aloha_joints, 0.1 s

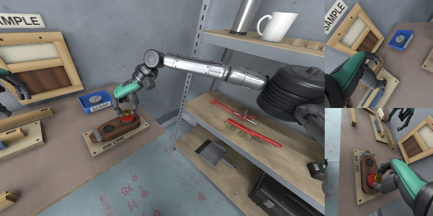R joints 111 32 -93 86 113 -58 -31, 571 2 80, -1 -1 -100, 18 98 -1, 23, tips 15 28 124, 24 65 125, 6 67 126, -10 41 63, -21 40 57. L joints 99 72 -65 111 72 -78 37, 573 301 157, 0 0 -100, -100 1 0, 60, tips 15 -9 124, 23 -84 126, 6 -84 125, -10 -40 66, -21 -39 59. Torso joints 132. Base. Camera 213 -23 394, 73 -23 -64, -24 -97 7
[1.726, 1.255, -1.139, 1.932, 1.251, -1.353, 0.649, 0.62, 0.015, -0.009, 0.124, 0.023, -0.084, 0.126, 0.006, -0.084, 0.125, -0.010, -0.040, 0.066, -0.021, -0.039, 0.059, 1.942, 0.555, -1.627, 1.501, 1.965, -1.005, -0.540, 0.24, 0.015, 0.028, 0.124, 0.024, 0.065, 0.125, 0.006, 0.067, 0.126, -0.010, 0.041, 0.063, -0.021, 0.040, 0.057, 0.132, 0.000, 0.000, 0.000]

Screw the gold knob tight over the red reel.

[1.729, 1.254, -1.138, 1.931, 1.251, -1.356, 0.649, 0.62, 0.015, -0.009, 0.124, 0.023, -0.084, 0.126, 0.006, -0.084, 0.125, -0.010, -0.040, 0.065, -0.021, -0.039, 0.059, 2.099, 0.602, -1.808, 1.691, 1.709, -0.813, 0.100, 0.08, 0.017, 0.043, 0.119, 0.022, 0.057, 0.123, 0.006, 0.057, 0.122, -0.010, 0.041, 0.060, -0.020, 0.040, 0.056, 0.131, 0.000, 0.000, 0.000]
